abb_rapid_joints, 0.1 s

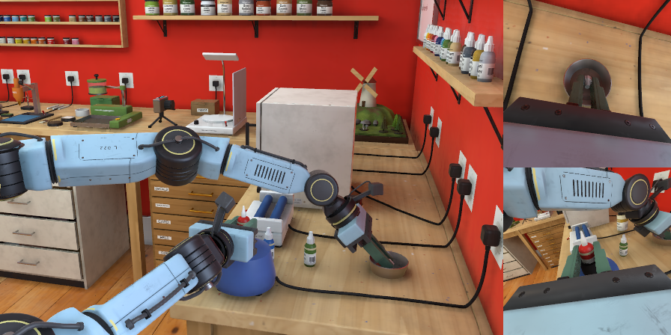R joints 73 -14 -84 61 120 -9 130, 451 351 987, 15 98 -9, 99 -15 1, 24. L joints 93 35 -128 32 134 -31 163, 727 463 881, 69 -1 -72, -3 -100 -1, 14. Torso joints 203. Camera 657 -485 1376, -21 93 -30, 97 22 0
T_ROB_R: MoveAbsJ [72.8,-14.0,-84.3,61.4,119.8,-9.1,129.9], vmax, fine, tool0;
T_ROB_R: g_MoveTo 23.5;
T_ROB_L: MoveAbsJ [93.0,34.5,-127.5,32.3,134.3,-31.2,162.6], vmax, fine, tool0;
T_ROB_L: g_MoveTo 13.9;
Set_torso [203.3];

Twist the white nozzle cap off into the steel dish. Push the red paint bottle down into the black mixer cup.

T_ROB_R: MoveAbsJ [74.1,-13.8,-85.7,61.8,120.2,-8.6,131.7], vmax, fine, tool0;
T_ROB_R: g_MoveTo 43.5;
T_ROB_L: MoveAbsJ [93.0,34.4,-127.4,32.1,134.3,-31.3,162.5], vmax, fine, tool0;
T_ROB_L: g_MoveTo 28.9;
